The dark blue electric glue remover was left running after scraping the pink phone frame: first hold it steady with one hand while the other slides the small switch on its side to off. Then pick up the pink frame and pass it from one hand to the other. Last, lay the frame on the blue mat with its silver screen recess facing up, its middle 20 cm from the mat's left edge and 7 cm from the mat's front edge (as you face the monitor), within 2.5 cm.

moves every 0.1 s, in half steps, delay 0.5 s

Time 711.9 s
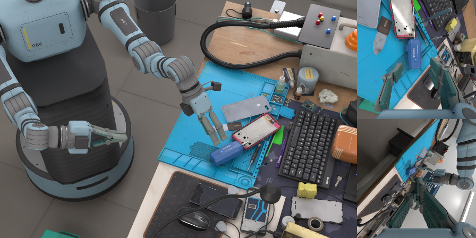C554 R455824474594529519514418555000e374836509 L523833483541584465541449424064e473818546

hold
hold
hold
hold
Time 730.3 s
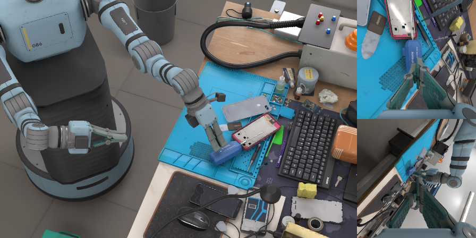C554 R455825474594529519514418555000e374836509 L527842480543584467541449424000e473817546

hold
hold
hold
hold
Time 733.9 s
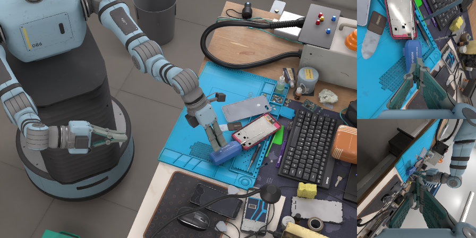C554 R455825474594529519514418555000e374836509 L527842480543584467541449424000e473817546

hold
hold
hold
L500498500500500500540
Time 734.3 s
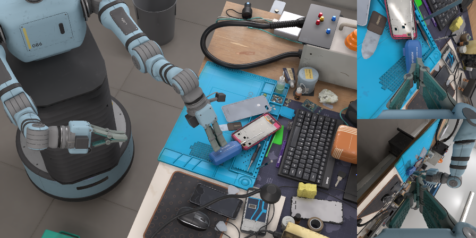C554 R455825474594529519514418555000e374836509 L527842480543584467541449424000e473817546

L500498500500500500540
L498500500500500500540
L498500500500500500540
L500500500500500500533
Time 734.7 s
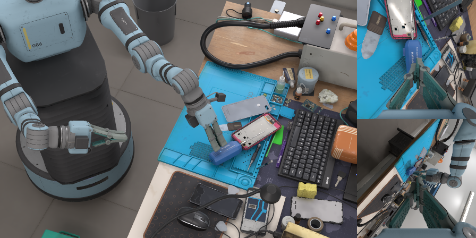C554 R455825474594529519514418555000e374836509 L527842480543584467541449424000e473817546

hold
hold
hold
L500510500500498500500
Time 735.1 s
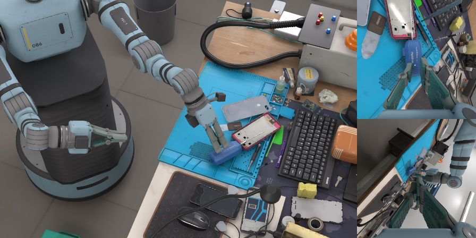C554 R455825474594529519514418555000e374836509 L526842480543584467541449424037e473817546

L503530495502494502500
L506540491503494504497
L510534490
L511522492
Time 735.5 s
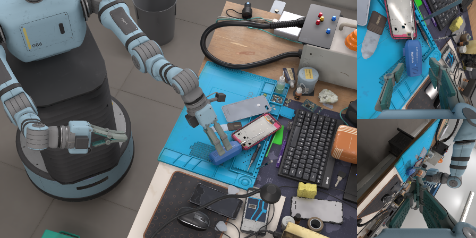C554 R455825474594529519514418555000e374836509 L526842480543584467541449424060e473817546

L505510497
hold
hold
hold
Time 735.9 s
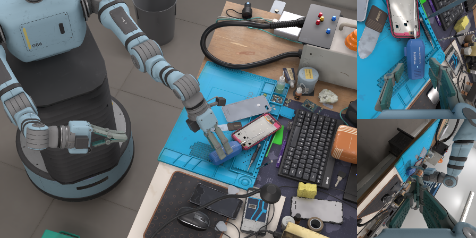C554 R455825474594529519514418555000e374836509 L527848479542585470544451424057e472814545

L502504498500500498460
L502504498500500498460
L504504497498500500460
L504504499498500500490
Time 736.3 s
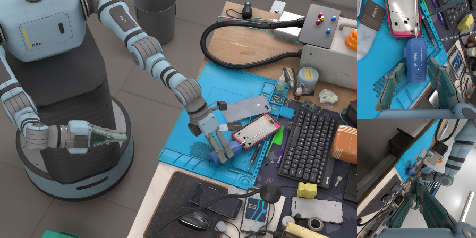C554 R455824474594529519514418555000e374836509 L528849478542585470544451425057e473813546

L502504500500500500490
L502504500500500500490
hold
hold
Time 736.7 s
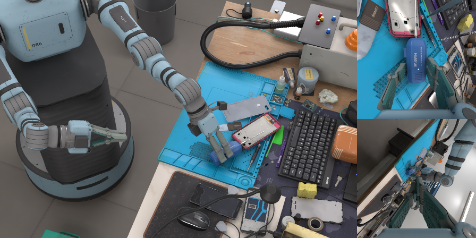C554 R455824474594529519514418555000e374836509 L528849478543585469544451425047e473813546

hold
hold
hold
hold
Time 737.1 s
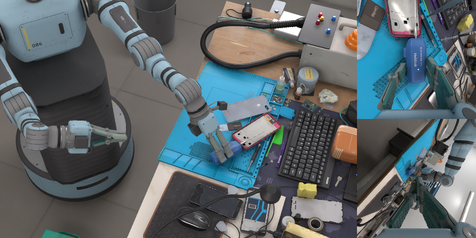C554 R455824474594529519514418555000e374836509 L528849478542585469544451425047e473814546

hold
hold
hold
hold
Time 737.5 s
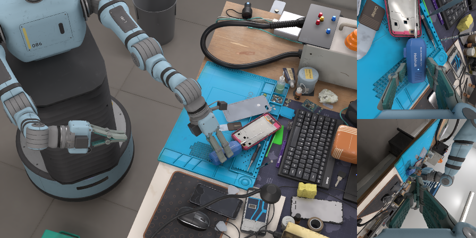C554 R455824474594529519514418555000e374836509 L528849478542585469544451425047e473814546

hold
hold
hold
hold
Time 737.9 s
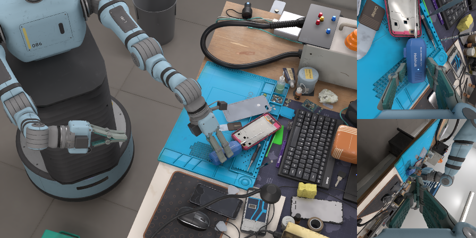C554 R455824474594529519514418555000e374836509 L528849478542585469544451425047e473814546

hold
hold
hold
hold
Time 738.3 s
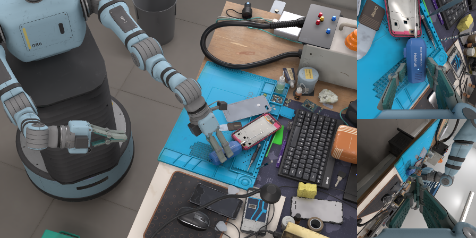C554 R455824474594529519514418555000e374836509 L528849478542585469544451425047e473814546

hold
hold
hold
hold
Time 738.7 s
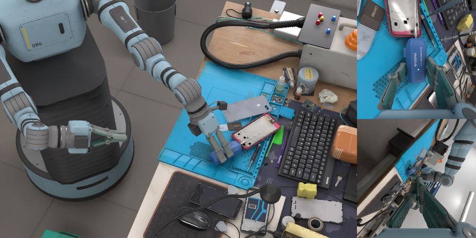C554 R455824474594529519514418555000e374836509 L528849478542585469544451425047e473814546

hold
hold
hold
hold
